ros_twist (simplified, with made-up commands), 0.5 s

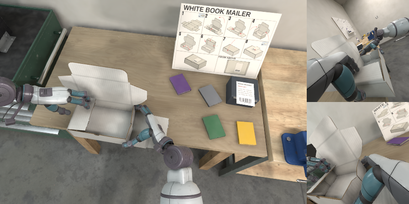R 592 -93 898, 1 90 -44, 100 0 1, 119, tips 28 -26 144, 33 144 143, 8 144 147. L 611 123 961, 13 -31 -94, -36 87 -34, 69, tips 21 -13 154, 30 -102 155, 5 -102 154. Base. Camera 302 -221 1698, 46 5 -89, 15 -99 2

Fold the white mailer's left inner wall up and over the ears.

right_twist: {linear: {x: 0.000, y: 0.000, z: 0.000}, angular: {x: 0.00, y: 0.00, z: 0.00}}
right_gripper: {position: 0.119}
right_thumb: {thumb_x: 0.000, thumb_y: 0.000, thumb_z: 0.000}
right_index: {index_x: 0.000, index_y: 0.000, index_z: 0.000}
right_middle: {middle_x: 0.000, middle_y: 0.000, middle_z: 0.000}
left_twist: {linear: {x: 0.017, y: -0.010, z: -0.053}, angular: {x: 0.08, y: 0.02, z: -0.38}}
left_gripper: {position: 0.056}
left_thumb: {thumb_x: 0.001, thumb_y: -0.013, thumb_z: 0.002}
left_index: {index_x: 0.000, index_y: 0.008, index_z: 0.000}
left_middle: {middle_x: 0.002, middle_y: 0.005, middle_z: 0.001}
cmd_vel: {linear: {x: 0.000, y: 0.000}, angular: {z: 0.000}}
